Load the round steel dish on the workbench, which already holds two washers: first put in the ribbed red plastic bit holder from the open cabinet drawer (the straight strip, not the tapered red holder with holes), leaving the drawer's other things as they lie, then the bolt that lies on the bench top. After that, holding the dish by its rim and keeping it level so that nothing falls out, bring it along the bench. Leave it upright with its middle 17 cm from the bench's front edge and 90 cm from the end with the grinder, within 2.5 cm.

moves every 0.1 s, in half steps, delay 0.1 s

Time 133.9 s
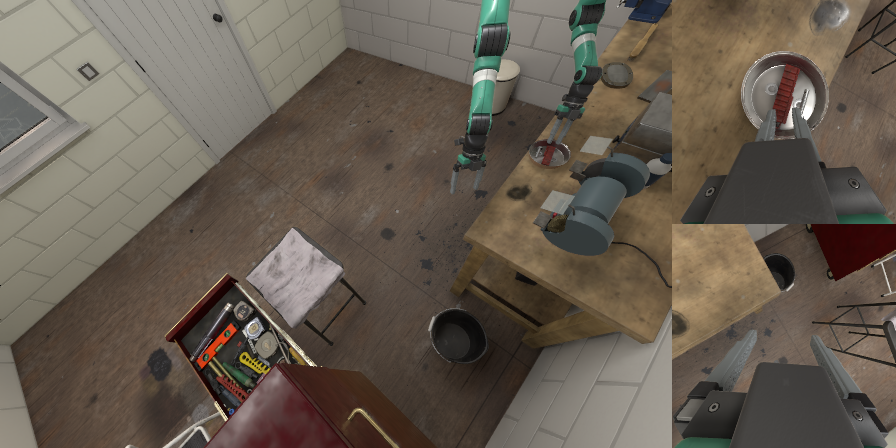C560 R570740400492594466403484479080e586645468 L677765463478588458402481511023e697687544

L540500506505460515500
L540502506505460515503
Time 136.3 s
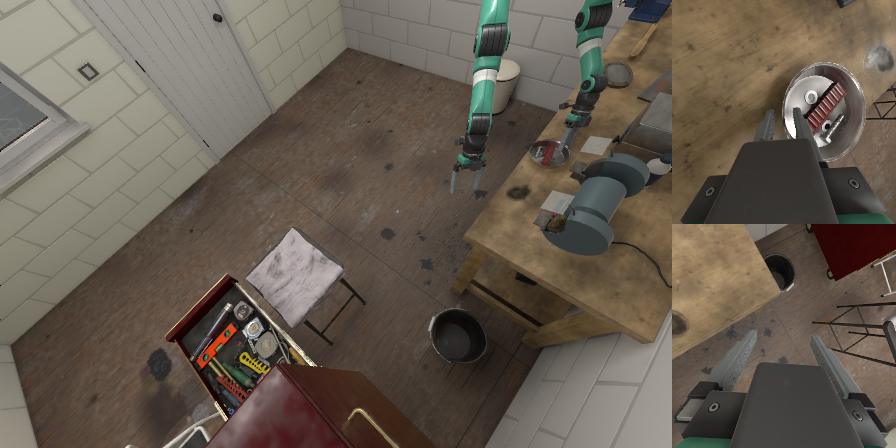C560 R570741400492594466403484479080e586645468 L687775459482587454410466471026e699685537

hold
hold
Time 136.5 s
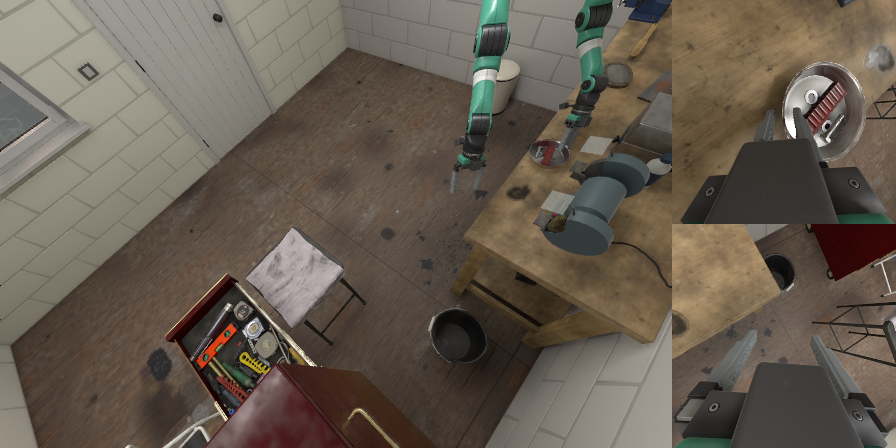C560 R570741400492594466403484479080e586645468 L687775459481587455410466471020e699685537

hold
hold
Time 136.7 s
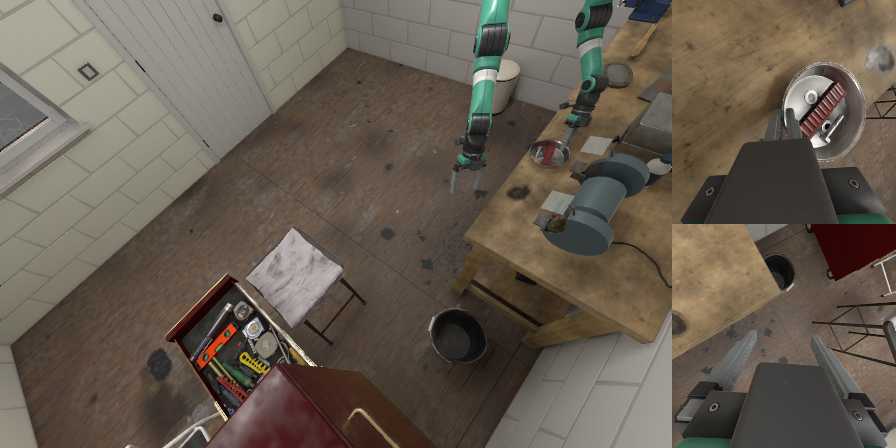C560 R570740400492594466403484479080e586645468 L687775459482587455410466471005e699685536

hold
hold
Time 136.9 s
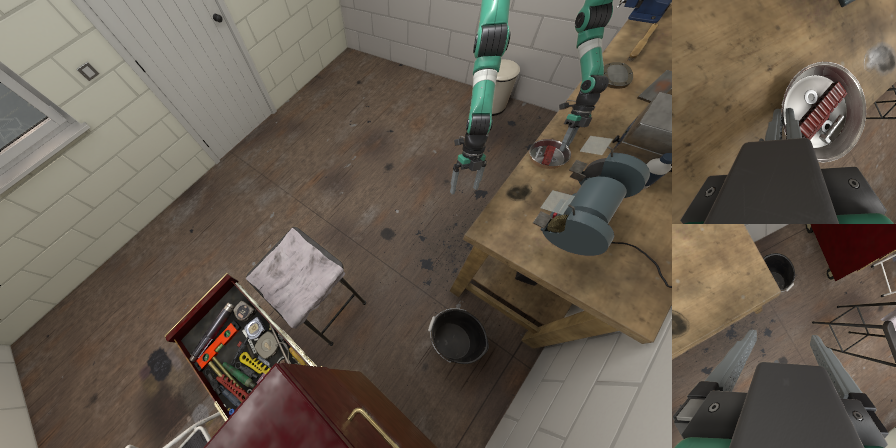C560 R570741400492594466403484479080e586645468 L687775459482587455410466471005e699685536

L500488500
L502476502498498502500
L512460511498496502500
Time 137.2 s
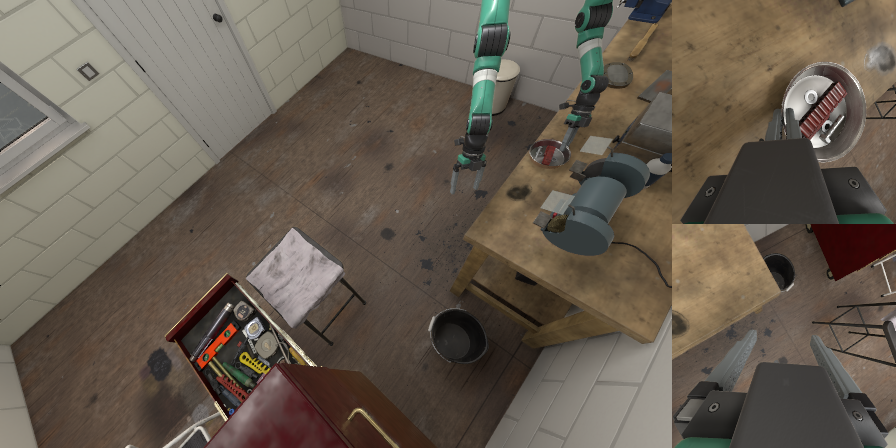C560 R570741400492594466403484479080e586645468 L687774459482588455410467471005e699685538

L528456524498492502500
L550464543500486502500
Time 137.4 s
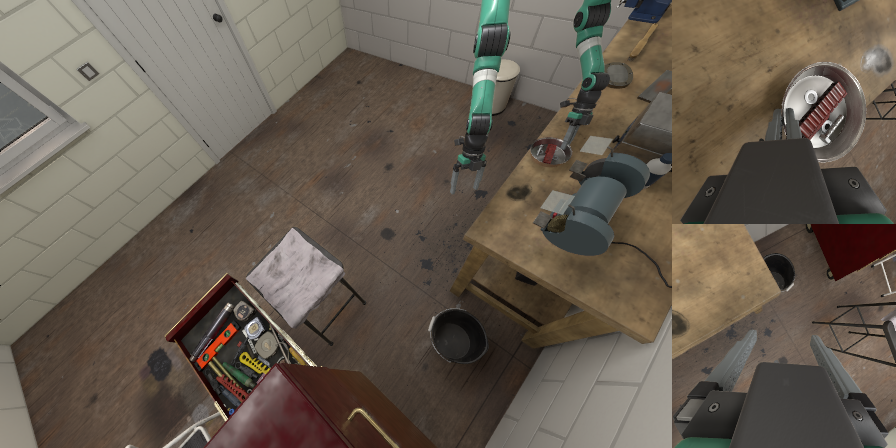C560 R570740400492594466403484479080e586645468 L688770461483587455411467470005e699686543

L566480556500480502500
L574494566500476502500
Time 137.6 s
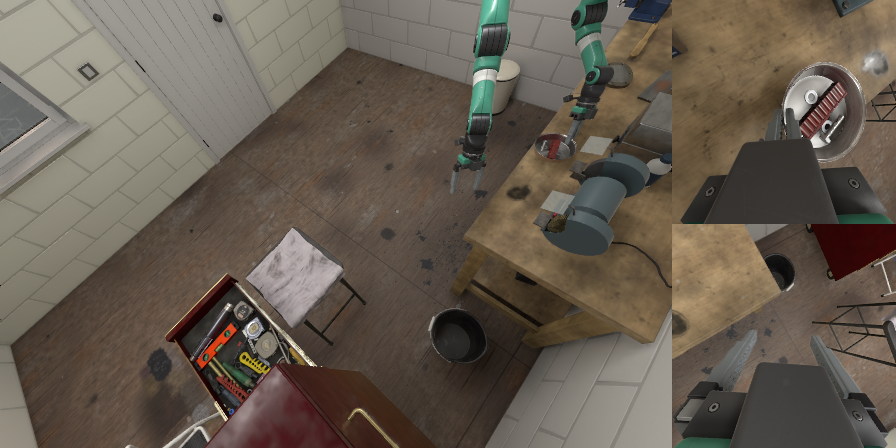C560 R570740400492594466403484479080e586645468 L695767466485587454413466464005e700687550

L576500568498476502500
L576500568498474502500
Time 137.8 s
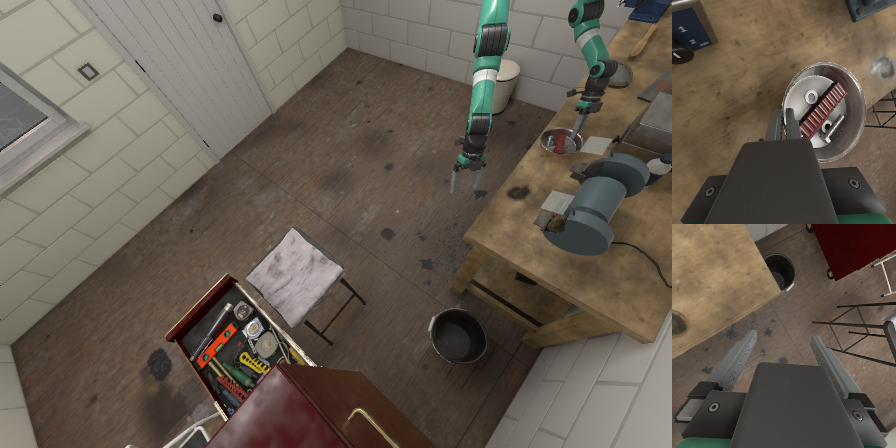C560 R570741400492594466403484479080e586645468 L700767471488587453415466459005e700688556

L575500570500474500500
L575500574500472500500
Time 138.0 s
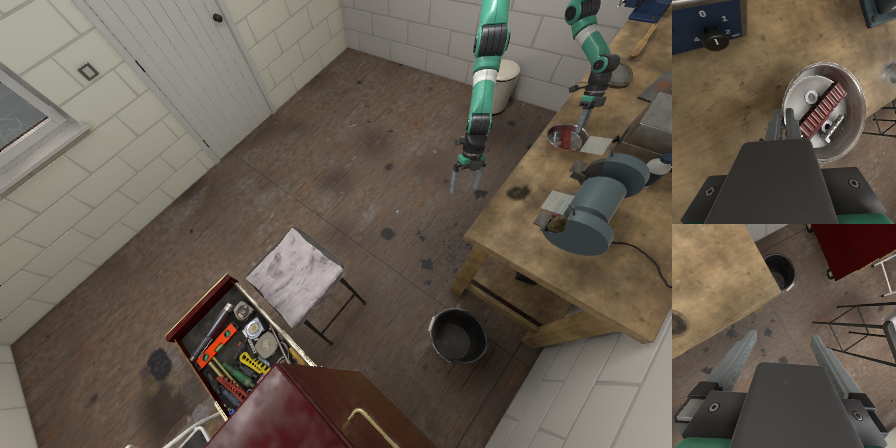C560 R570741400492594466403484479080e586645468 L707767477491587452419466453005e698688562

L572500576500472500500
L570500579498470500500
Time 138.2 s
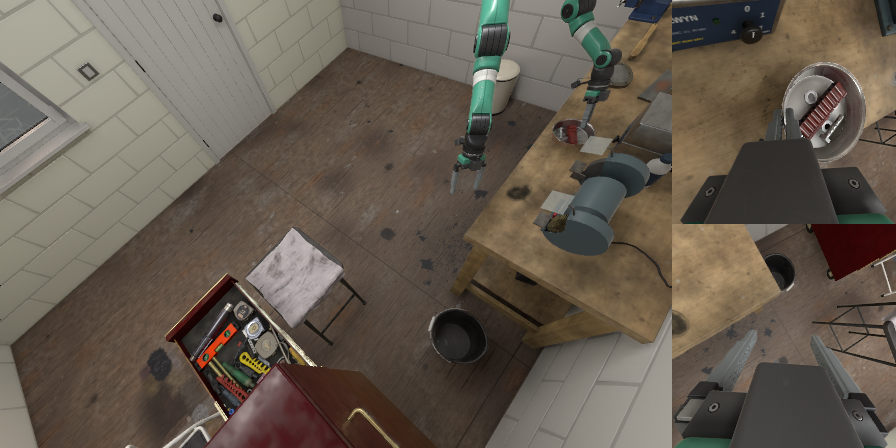C560 R570740400492594466403484479080e586645468 L714767484496587452423466446005e696687566

L568500579498468500500
L567500581500464500500
